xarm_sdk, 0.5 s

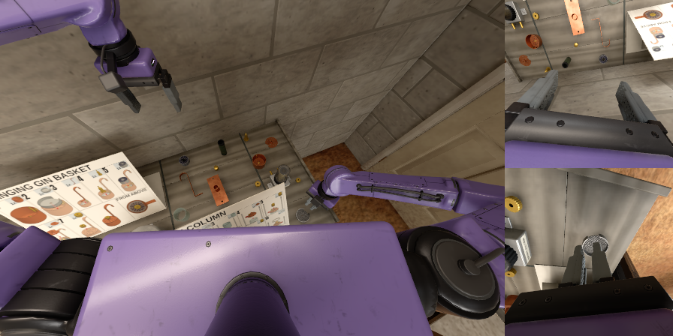R 248 -246 75, -12 13 -98, -74 -67 0, 15. L 436 224 439, 0 0 -100, 0 100 0, 94. Base. Head -2 66. Camera 109 -3 757, 41 -2 -91, -4 -100 0
right.set_servo_cartesian([248.3, -246.4, 75.3, 179.8, 10.4, -47.7])
right.set_gripper_position(140)
left.set_servo_cartesian([436.5, 224.0, 439.3, 180.0, 0.0, -180.0])
left.set_gripper_position(850)
base.move(0.0, 0.0, 0.0)
head.move(-2.4, 65.6)

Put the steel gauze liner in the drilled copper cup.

right.set_servo_cartesian([224.4, -232.6, 58.9, 179.8, 10.7, -47.8])
left.set_servo_cartesian([437.0, 224.1, 439.1, 180.0, 0.0, -180.0])
